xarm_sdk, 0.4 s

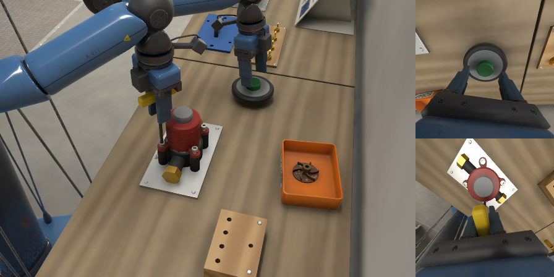R 376 101 154, 0 0 -100, 86 -52 0, 22. L 489 412 72, 15 -3 -99, 22 98 0, 66. Base. Camera 692 -474 711, -25 67 -70, 93 36 2
right.set_servo_cartesian([375.9, 101.0, 154.4, -179.8, -0.1, 58.9])
right.set_gripper_position(195)
left.set_servo_cartesian([489.2, 412.1, 71.7, 180.0, 9.1, 167.5])
left.set_gripper_position(597)
base.move(0.0, 0.0, 0.0)

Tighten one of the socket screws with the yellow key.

right.set_servo_cartesian([375.2, 101.0, 158.8, -179.9, 0.4, 99.5])
right.set_gripper_position(0)
left.set_servo_cartesian([488.9, 411.9, 71.9, 180.1, 9.0, 167.5])
